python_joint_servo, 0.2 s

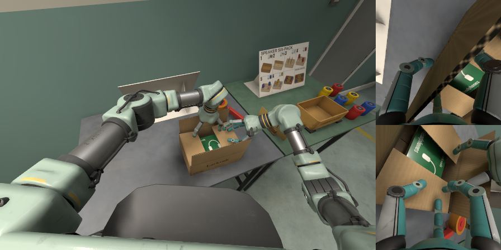R joints 33 29 -18 83 115 -104 28, 535 -167 125, 9 76 -64, 90 21 38, 48, tips 0 -36 148, 26 15 146, -26 15 146. L joints 75 -3 -90 61 -144 99 -64, 577 -58 113, 16 6 -99, -16 -98 -9, 97, tips 0 76 146, 17 -10 147, -62 -40 147. Torso joints 415. Base. Head 3 50. Camera 103 1 686, 64 4 -77, 5 -100 0
right.servo_j([0.571, 0.514, -0.322, 1.444, 2.009, -1.819, 0.485])
right.gripper.move(0.048)
right.move_thumb(0.000, -0.036, 0.148)
right.move_index(0.026, 0.015, 0.146)
right.move_middle(-0.026, 0.015, 0.146)
left.servo_j([1.311, -0.055, -1.571, 1.060, -2.512, 1.736, -1.119])
left.gripper.move(0.097)
left.move_thumb(0.000, 0.076, 0.146)
left.move_index(0.017, -0.010, 0.147)
left.move_middle(-0.062, -0.040, 0.147)
torso.move(0.415)
base.move(0.000, 0.000, 0.000)
head.move(0.054, 0.872)

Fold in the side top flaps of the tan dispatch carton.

right.servo_j([0.573, 0.514, -0.323, 1.441, 2.009, -1.821, 0.486])
right.gripper.move(0.045)
right.move_thumb(0.000, -0.031, 0.147)
right.move_middle(-0.026, 0.015, 0.147)
left.servo_j([1.308, -0.053, -1.574, 1.062, -2.518, 1.733, -1.109])
left.gripper.move(0.109)
left.move_thumb(0.000, 0.082, 0.145)
left.move_middle(-0.072, -0.051, 0.141)
